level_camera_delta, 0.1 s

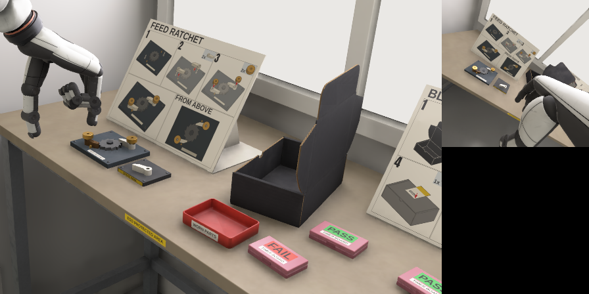R -258 430 1035, -1 100 -1, 76 1 65, 64, tips 22 7 177, 22 122 178, 9 62 105, -14 57 94, -30 56 85. Camera 625, 3 41 91, 100 -7 0

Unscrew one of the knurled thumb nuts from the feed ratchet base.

R494513560501506499484t500512500i500488500m500500500r500500500l500500500
